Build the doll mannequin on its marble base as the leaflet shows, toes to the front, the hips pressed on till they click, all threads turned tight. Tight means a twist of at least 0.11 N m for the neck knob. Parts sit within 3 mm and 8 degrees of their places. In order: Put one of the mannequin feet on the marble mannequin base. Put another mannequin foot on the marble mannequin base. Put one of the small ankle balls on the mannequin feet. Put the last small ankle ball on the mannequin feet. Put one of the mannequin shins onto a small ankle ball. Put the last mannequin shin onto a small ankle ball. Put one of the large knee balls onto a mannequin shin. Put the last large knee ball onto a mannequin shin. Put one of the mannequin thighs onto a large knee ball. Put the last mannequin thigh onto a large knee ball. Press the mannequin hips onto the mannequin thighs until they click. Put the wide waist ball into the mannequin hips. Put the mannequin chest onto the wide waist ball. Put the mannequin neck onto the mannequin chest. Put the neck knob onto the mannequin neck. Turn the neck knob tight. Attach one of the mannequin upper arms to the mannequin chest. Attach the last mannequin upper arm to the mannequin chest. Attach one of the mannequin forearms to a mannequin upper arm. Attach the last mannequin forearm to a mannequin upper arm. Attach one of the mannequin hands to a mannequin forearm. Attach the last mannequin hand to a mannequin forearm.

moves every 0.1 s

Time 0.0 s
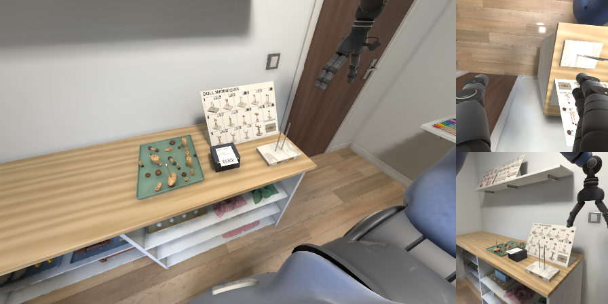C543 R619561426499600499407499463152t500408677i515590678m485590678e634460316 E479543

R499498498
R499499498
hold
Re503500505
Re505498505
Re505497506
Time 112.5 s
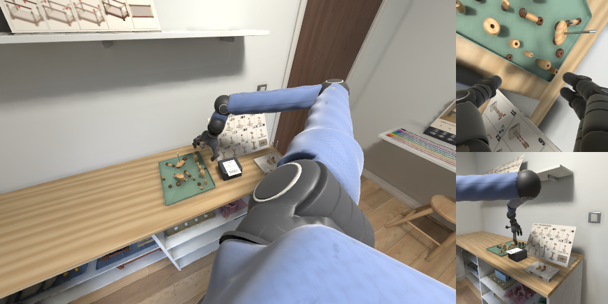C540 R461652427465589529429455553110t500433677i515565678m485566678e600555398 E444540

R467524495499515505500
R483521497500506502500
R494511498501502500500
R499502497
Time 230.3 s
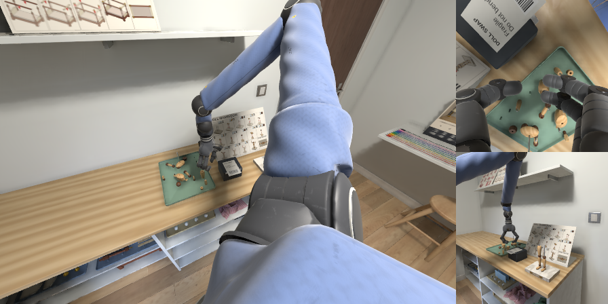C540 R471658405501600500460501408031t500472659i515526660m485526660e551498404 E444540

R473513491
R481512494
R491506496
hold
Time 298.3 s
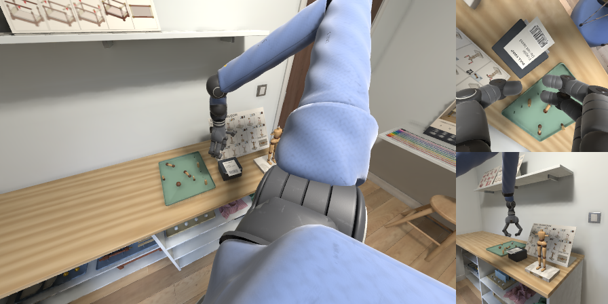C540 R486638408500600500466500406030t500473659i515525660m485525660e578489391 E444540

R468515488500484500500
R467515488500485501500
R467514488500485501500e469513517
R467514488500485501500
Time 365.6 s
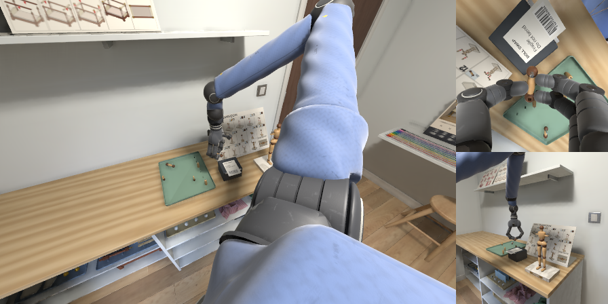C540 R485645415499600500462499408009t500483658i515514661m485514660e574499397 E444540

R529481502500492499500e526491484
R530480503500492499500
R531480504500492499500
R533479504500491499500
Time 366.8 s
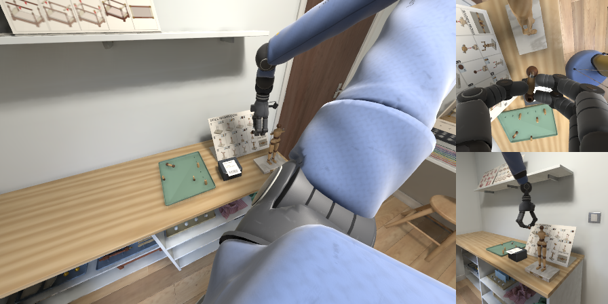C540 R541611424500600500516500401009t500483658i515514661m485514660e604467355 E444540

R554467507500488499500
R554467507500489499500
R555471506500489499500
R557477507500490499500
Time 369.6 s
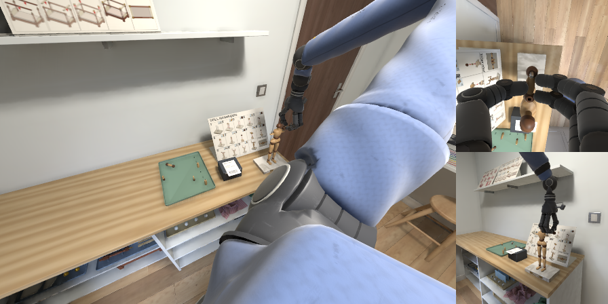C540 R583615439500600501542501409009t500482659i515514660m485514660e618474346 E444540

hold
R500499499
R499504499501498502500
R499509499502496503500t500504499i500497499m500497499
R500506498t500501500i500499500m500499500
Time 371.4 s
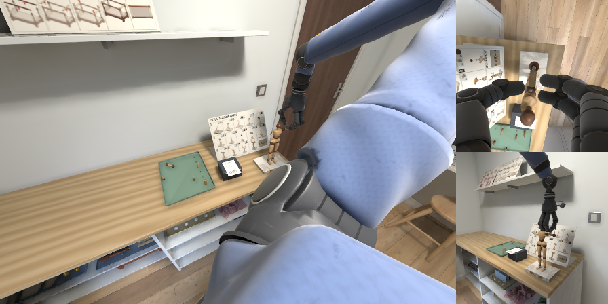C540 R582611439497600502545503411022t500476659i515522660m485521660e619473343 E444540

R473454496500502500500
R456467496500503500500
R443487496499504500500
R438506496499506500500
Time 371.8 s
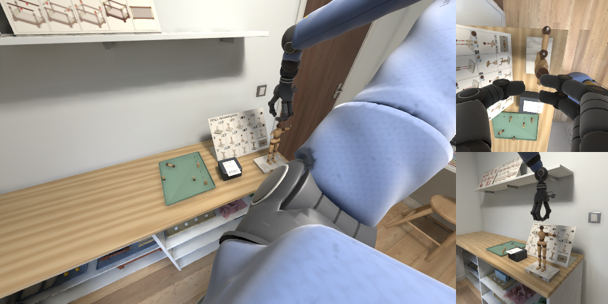C540 R562600438498600503540503408022t500477659i515522660m485521660e614468344 E444540

R439517496499507500500
R440522495499507501500
R441523494500507501500
R441523494500508501500
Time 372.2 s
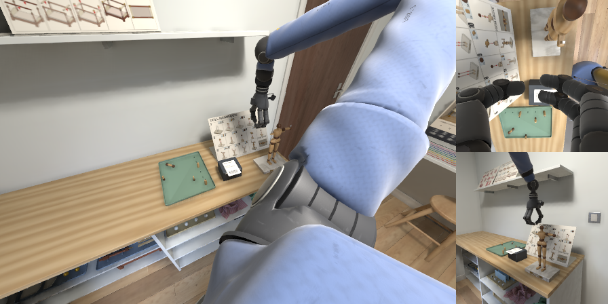C540 R535610436498600502529502404021t500477659i515522660m485521660e608476360 E444540

R441522494500508501500
R443522494500508500500
R445522494500508500500
R450520495500508501500
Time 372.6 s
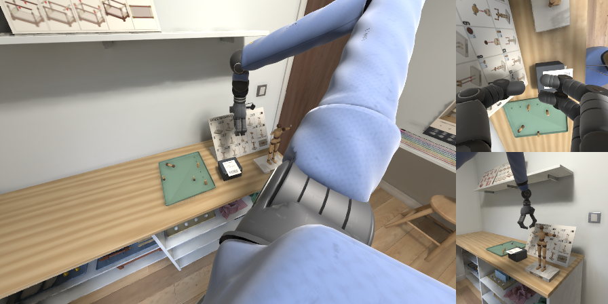C540 R510621434499600501517501401021t500477659i515522660m485521660e598488378 E444540

R457517495500507501500
R461515496500506501500e482532530
R465513496500506501500e483530526
R469512496500505501500e480520521
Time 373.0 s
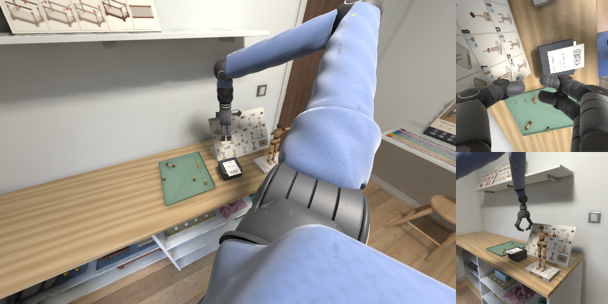C540 R494628433499600501507501400021t500477659i515522660m485521660e589499391 E444540

R470511496501505500500e477512518
R470510496501505500500e474507516
R470511496500504501500e470499512
R470511497500505501500e463487508
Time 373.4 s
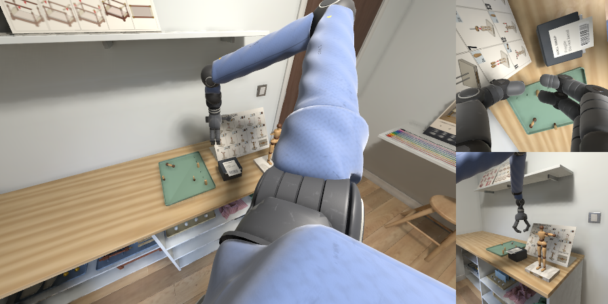C540 R480634432500600501499501400021t500477659i515522660m485521660e576500397 E444540

R470511496500505501500e461488508
R468510496500505501500
R464513497500505501500
R462515497500506501500
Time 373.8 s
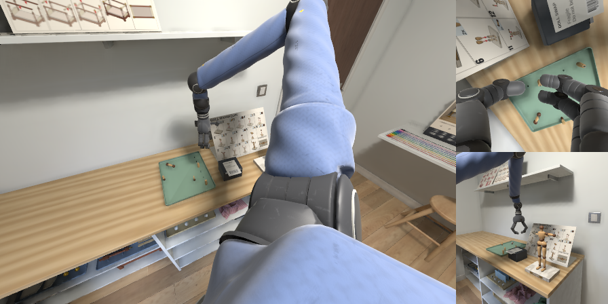C540 R465640431501600501491501400021t500477659i515522660m485521660e557496401 E444540

R459516496500506501500
R455516495500506502500
R451517494500507502500
R447519495500507501500
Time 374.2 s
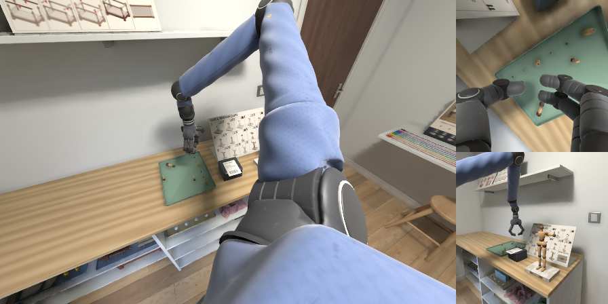C540 R445649429501600500480500402021t500477659i515522660m485521660e535498405 E444540

R444522495500507501500
R443523495500507501500
R443523495501507501500
R444524495501506502500
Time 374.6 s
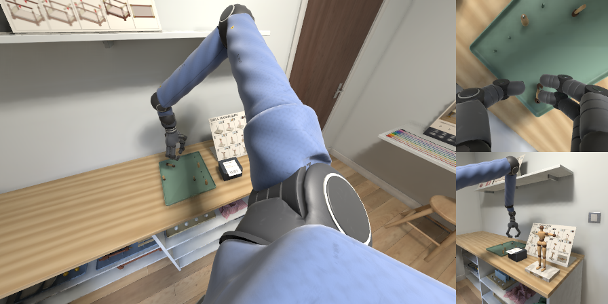C540 R420660427501600500470500405021t500477659i515522660m485521660e507504406 E444540

R448525495500504502500
R462521497500503501500
R476516498
R489507498
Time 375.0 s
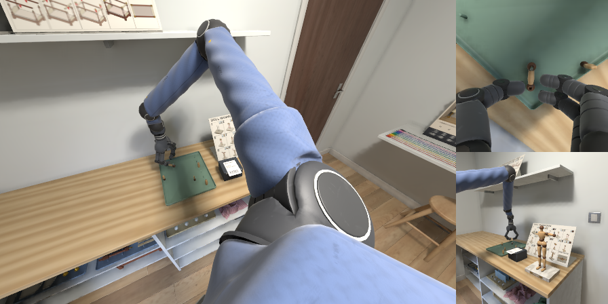C540 R405670426501600499466500406021t500477659i515522660m485521660e489512405 E444540

R498500498
hold
hold
R501509500
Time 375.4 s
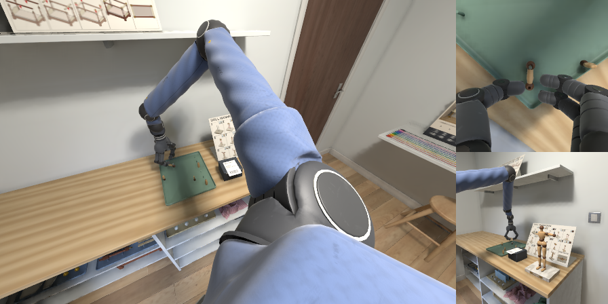C540 R405670426500600500466500406021t500477659i515522660m485521660e488513405 E444540

R502519500
R502522500501499501500
R501517500e491512501
R501509499e492506499
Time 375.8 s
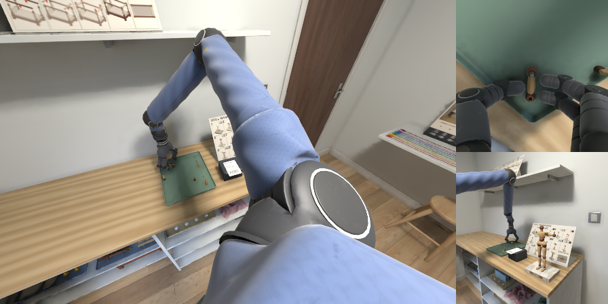C540 R405680426500600500467500406021t500477659i515522660m485521660e486517406 E444540

R500500498500500500500
hold
Rt500504500i500496500m500495500
Rt500505500i500495500
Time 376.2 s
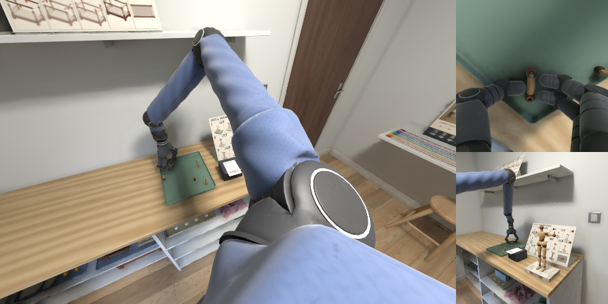C540 R405679426500600500467500406018t500479659i515520660m485519660e485517406 E444540

Ri500495500m500495500
Rt500504500i500495500m500495500
Ri500495500m500495500
Rt500503500i500495500m500495500
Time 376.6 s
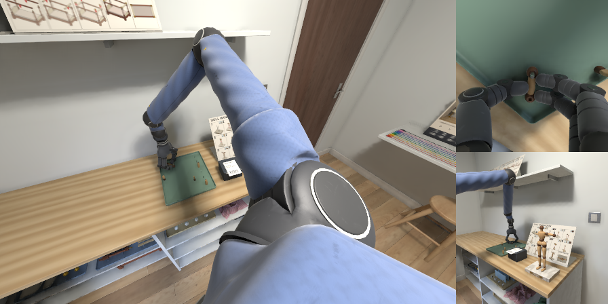C540 R405679426500600500467500406009t500483659i515515661m485515661e485517406 E444540

Rt500500499i500499499m500499499
Rt500502498i500498498m500498498
Rt500504496i500497497m500497497
Rm500496498
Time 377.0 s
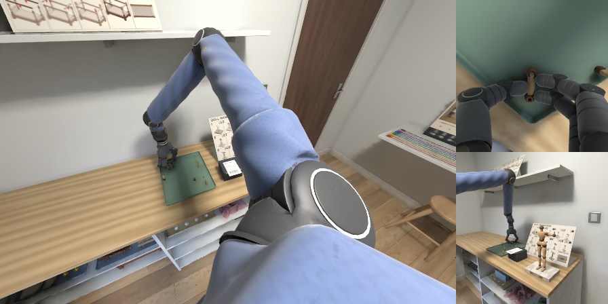C540 R405679426500600500467500406009t500483659i515515660m485514660e485517406 E444540

Rt500505497i500496498m500495498
hold
hold
R507490499500501500500
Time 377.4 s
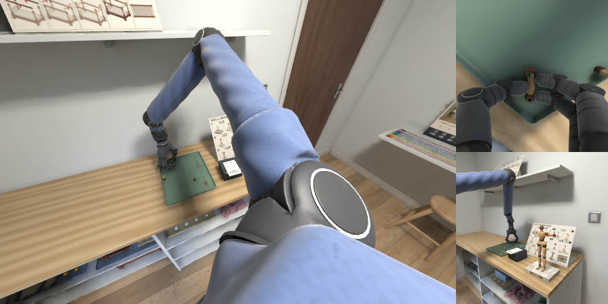C540 R406679426500600500467500406009t500483658i515515660m485514661e485517406 E444540

R515481499500504500500
R530474499500509500500
R543470499500515500500
R551469499500520500500
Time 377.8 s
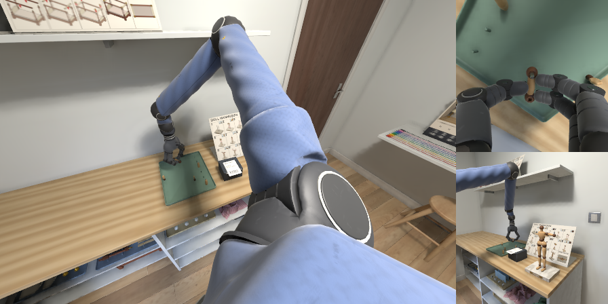C540 R421668426499600500451500413009t500483658i515515660m485514661e501510408 E444540

R554471499500523500500
R554473500499525500500
R555474500499527499500
R556474500500529499500
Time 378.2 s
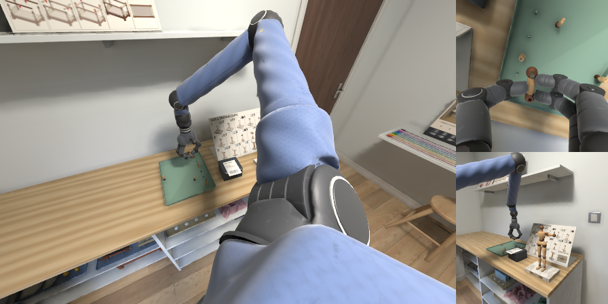C540 R444656427498600501421499438009t500483658i515515660m485514661e531507409 E444540

R555474499500531499500
R551475499499530499500e561513496
R548477499499528498500e557517495
R543480500499526498500e548518494
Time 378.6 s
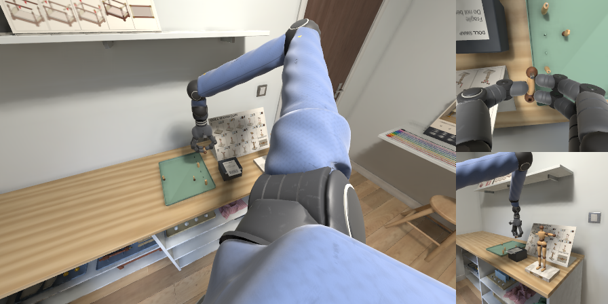C540 R466646427498600500402498478009t500483658i515515660m485514661e561512407 E444540

R537482500500523498500
R534483500500521498500
R531485499500518499500
R522489499500513499500
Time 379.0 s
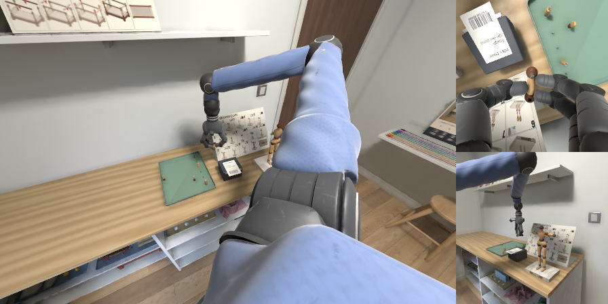C540 R479640427498600501400498507009t500483658i515515660m485514661e581522403 E444540

R515492499500509498500
R512493499500508498500
R511493499500507499500
R512493499500507499500
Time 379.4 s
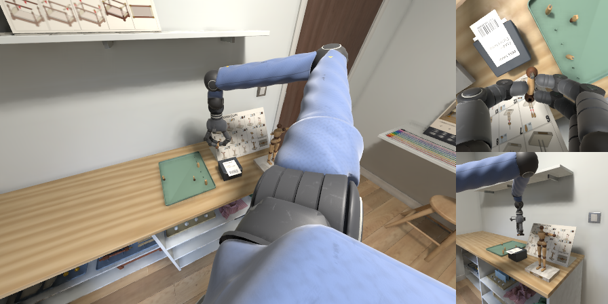C540 R485637427499600500402499519009t500483658i515515660m485514661e587528402 E444540

R512493499500507499500
R512493498500507500500
R512493498500507500500e511518497
R512494498500506499500e508503496
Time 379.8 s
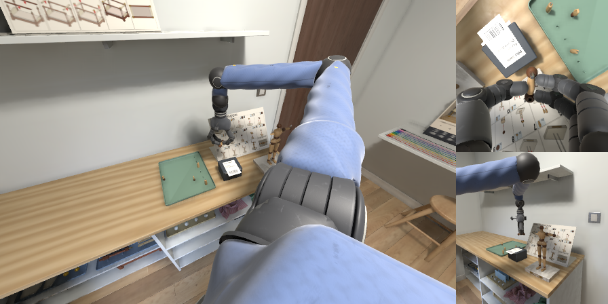C540 R490635427499600500404499530009t500483658i515515660m485514661e593536400 E444540

R512493499500506499500t500505498m500494496e506493495
R512492499500507499500e509493494
R512493498500507500500e509492493
R513493498500507500500e510489492
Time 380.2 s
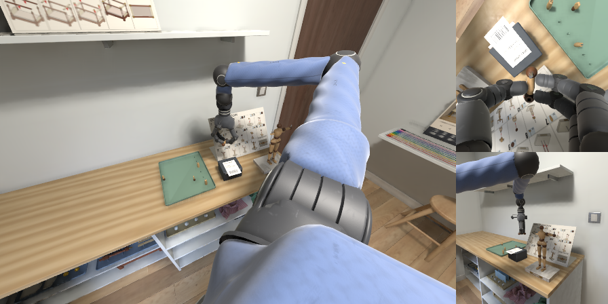C540 R495633427499600500408499539009t500482659i515514660m485514660e597532398 E444540

R513492499500507500500e508485492
R512493499500507500500e507481491
R512493499500507499500e505477491
R512492499500507500500e504476490
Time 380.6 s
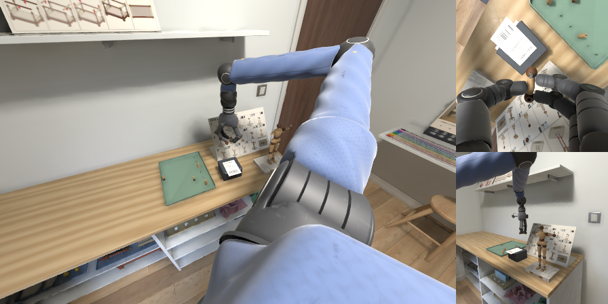C540 R500630428500600500413500549009t500482659i515514660m485514660e600523393 E444540

R513492499500507500500e507474488
R519489498500510500500m500495498e508466483
R528485499500515500500e514465477
R534482499500517501500e520471473
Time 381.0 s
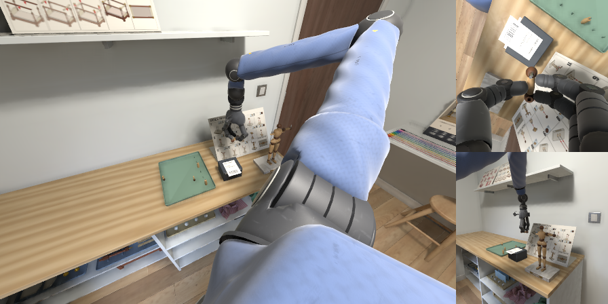C540 R511626428500600500424500564009t500482659i515514660m485514660e604509386 E444540

R540480499500519501500
R548476499500522500500
R553474499500522500500
R552474499500520500500
